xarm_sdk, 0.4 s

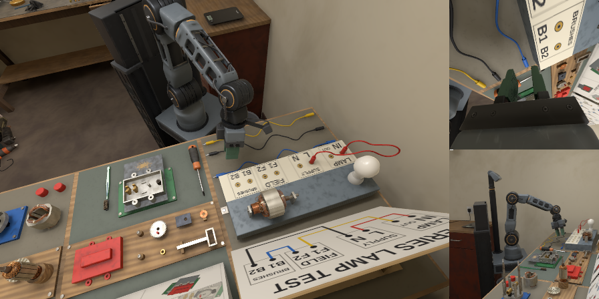R 419 -126 100, 10 -31 -94, 73 -63 29, 28. Base. Camera 677 -396 643, -42 40 -82, 76 65 -8
arm.set_servo_cartesian([419.3, -126.0, 100.2, 163.2, 9.3, 46.5])
arm.set_gripper_position(249)
base.move(0.0, 0.0, 0.0)

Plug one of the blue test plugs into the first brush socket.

arm.set_servo_cartesian([402.1, -164.8, 50.5, 171.1, 13.4, 54.6])
